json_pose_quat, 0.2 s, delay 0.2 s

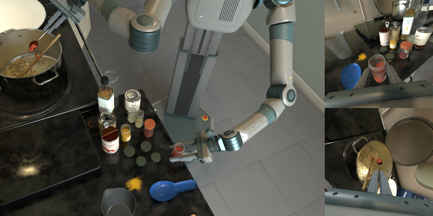R 326 -696 370, 20 -65 -73, -8 -76 65, 8. L 660 -100 87, 9 -83 -54, -99 -10 0, 46. Camera 1240 -211 1178, -60 3 -80, -11 99 12
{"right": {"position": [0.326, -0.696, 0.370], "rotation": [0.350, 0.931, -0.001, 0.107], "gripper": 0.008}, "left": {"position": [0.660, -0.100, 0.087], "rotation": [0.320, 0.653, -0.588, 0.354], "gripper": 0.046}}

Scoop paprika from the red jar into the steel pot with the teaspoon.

{"right": {"position": [0.335, -0.696, 0.374], "rotation": [0.409, 0.897, 0.168, -0.014], "gripper": 0.000}, "left": {"position": [0.659, -0.100, 0.042], "rotation": [0.317, 0.655, -0.588, 0.354], "gripper": 0.036}}
